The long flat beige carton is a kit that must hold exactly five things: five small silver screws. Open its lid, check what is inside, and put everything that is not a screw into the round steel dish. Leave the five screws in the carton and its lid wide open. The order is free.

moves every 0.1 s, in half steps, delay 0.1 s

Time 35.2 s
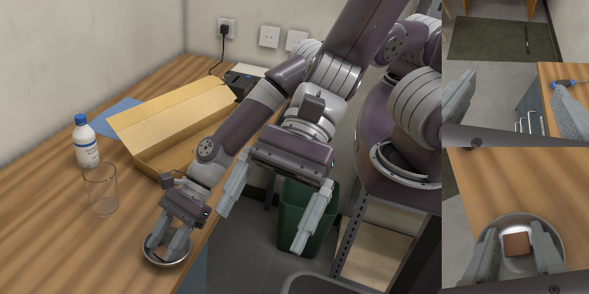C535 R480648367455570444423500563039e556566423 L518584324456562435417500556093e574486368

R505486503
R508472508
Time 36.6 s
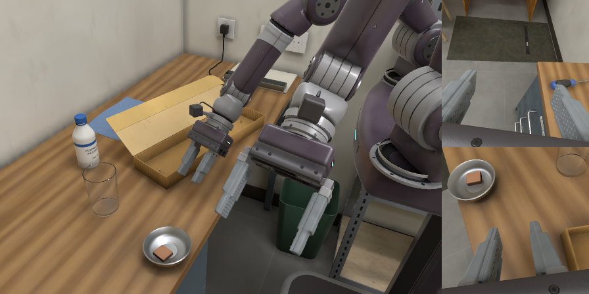C535 R491634414454569444423500564036e559540449 L518584324456562435417500556093e574486368

R524496604502500498500
R526494604
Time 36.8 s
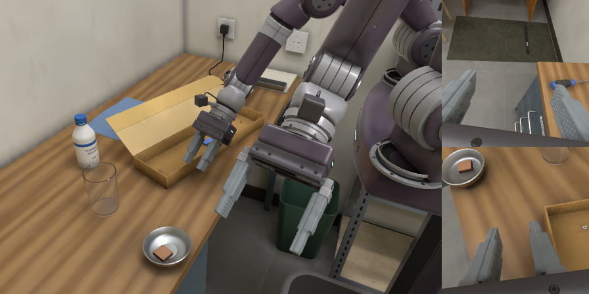C535 R494634425454570445423500564036e560538456 L518584324456562435417500556093e574486368

R526494604
R524494604
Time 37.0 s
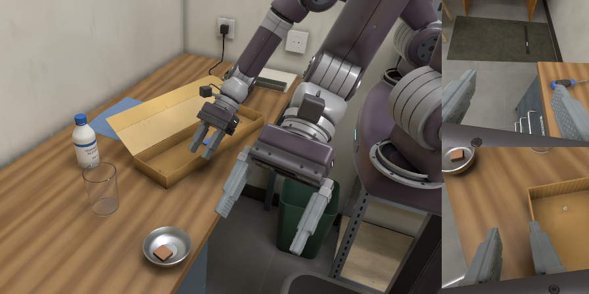C535 R497633437454570445423500564036e561536462 L518584324456562435417500556093e574486368

R524496604
R526496604
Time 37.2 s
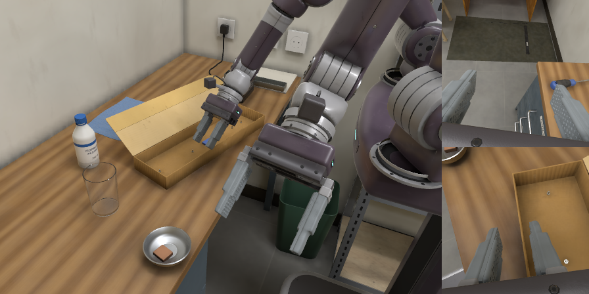C535 R499633448454570445423500564036e563535470 L518584324456562435417500556093e574486368

R526496604
R524496602
